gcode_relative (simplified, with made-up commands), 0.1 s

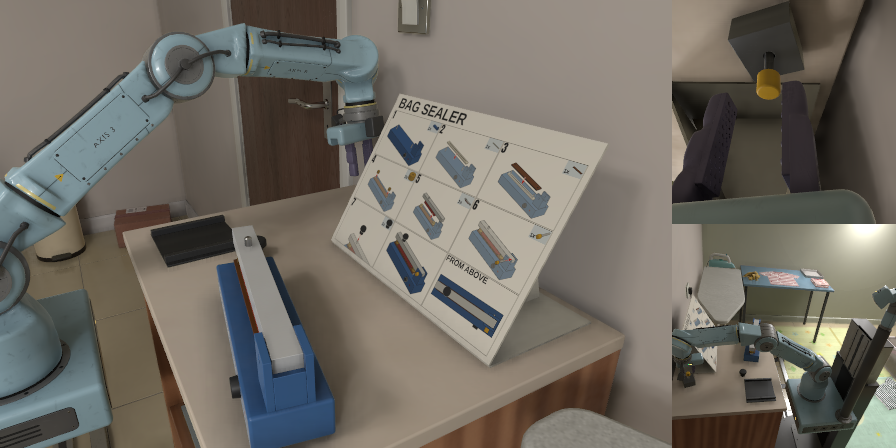R 718 32 98, 3 -17 -99, 97 25 -1, 31. Base. Camera 210 -789 398, 43 81 -40, 88 -48 -2

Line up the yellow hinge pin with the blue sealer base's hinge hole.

G91 G1 X0.6 Y-5.8 Z-6.2 A-0.2 B-0.4 C0.4 S31.1
